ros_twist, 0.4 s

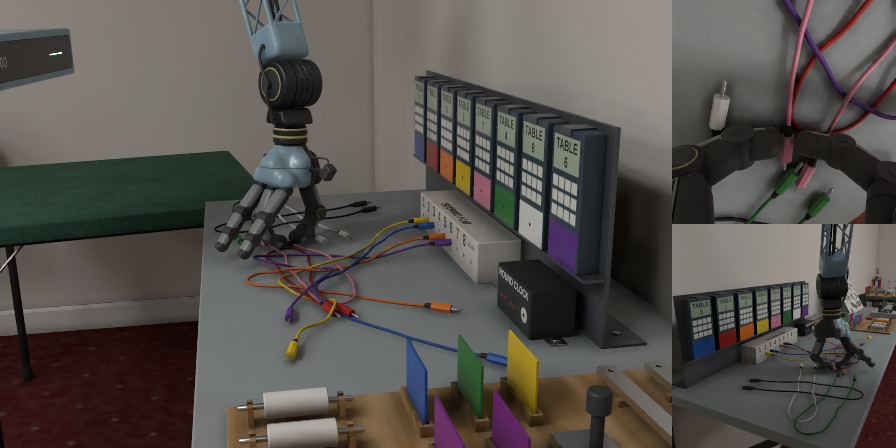R 560 134 8, -4 -4 -100, -68 -73 6, 9, tips 0 -13 158, 30 124 157, 0 20 160, -30 125 157. Base. Camera 704 -1193 411, -5 96 -27, 100 4 -3

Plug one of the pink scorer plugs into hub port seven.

twist: {linear: {x: 0.005, y: -0.003, z: 0.064}, angular: {x: -0.11, y: 0.11, z: 0.00}}
gripper: {position: 0.006}
thumb: {thumb_x: 0.000, thumb_y: 0.006, thumb_z: 0.000}
index: {index_x: 0.000, index_y: 0.000, index_z: 0.000}
middle: {middle_x: 0.000, middle_y: 0.000, middle_z: 0.000}
ring: {ring_x: 0.000, ring_y: 0.000, ring_z: 0.000}
cmd_vel: {linear: {x: 0.000, y: 0.000}, angular: {z: 0.000}}
